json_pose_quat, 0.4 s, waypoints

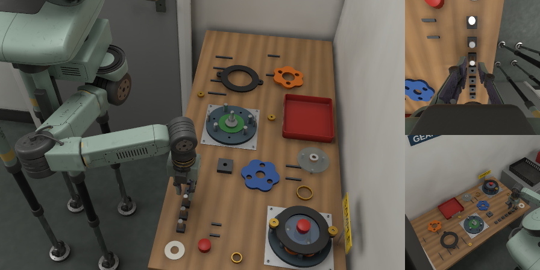R 513 -268 81, 0 0 -100, -100 2 0, 24. Base. Camera 666 -957 1140, -10 65 -76, 99 15 0
{"arm": {"position": [0.513, -0.268, 0.081], "rotation": [0.000, -0.701, 0.713, 0.003], "gripper": 0.024}, "base": [0.000, 0.000, 0.000]}

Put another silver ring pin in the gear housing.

{"arm": {"position": [0.513, -0.268, 0.048], "rotation": [-0.001, -0.700, 0.714, 0.001]}}
